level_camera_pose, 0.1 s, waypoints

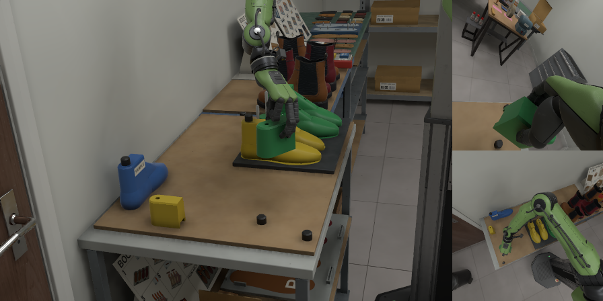R 91 508 1240, -16 98 -11, 56 0 -83, 39, tips 14 19 124, 23 73 125, 5 73 126, -11 43 56. Base. Camera 746, -3 41 91, 100 7 0
R523627560484598489556500417039t500500500i500500500m500500500r500500500 B500500500

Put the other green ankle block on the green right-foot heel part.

R523627560484598489555500417024t505546480i498475492m500476489 B500500480
